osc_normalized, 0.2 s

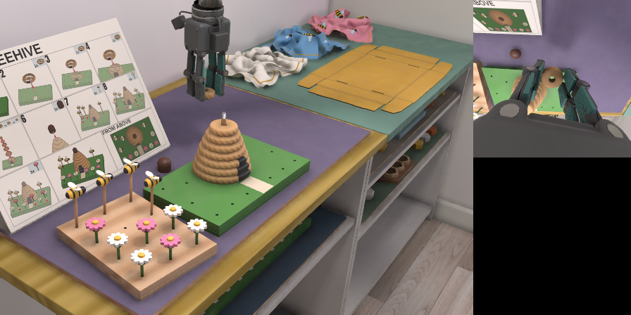R 795 -327 926, 1 0 -100, -49 -87 0, 38. Camera 350 752 1414, 28 -83 -49, -94 -35 5

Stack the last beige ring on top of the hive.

[-0.172, 0.204, 0.123, 0.000, 0.000, 0.000, 0.55]
